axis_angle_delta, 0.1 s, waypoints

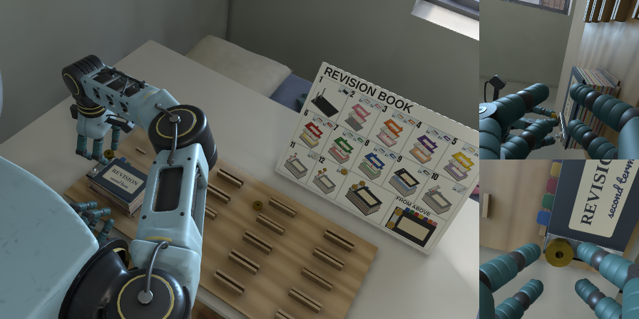R 414 162 90, 0 0 -100, -98 -19 0, 30, tips 19 -23 131, 19 23 131, -19 22 131, -19 -23 131. L 266 45 105, 99 -7 -10, -11 -17 -98, 17, tips 19 17 131, 19 -16 131, -19 -16 131, -19 16 131. Base. Camera -67 -373 897, 60 24 -77, 47 -88 9

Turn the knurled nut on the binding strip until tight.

right position: -0.1 0.0 -0.1; rotation: -0.18 0.08 0.98 1.6; gripper: 3.1; thumb: 0.0 0.0 0.0; index: 0.0 0.0 0.0; middle: 0.0 -0.1 0.0; ring: 0.0 0.1 -0.1
left position: 0.0 -0.1 0.0; rotation: 0.83 -0.56 0.03 0.8; gripper: 1.7; thumb: 0.0 0.1 -0.1; index: 0.0 0.0 0.0; middle: 0.0 0.0 0.0; ring: 0.0 0.1 -0.1
base: 0.0 0.0 0.0
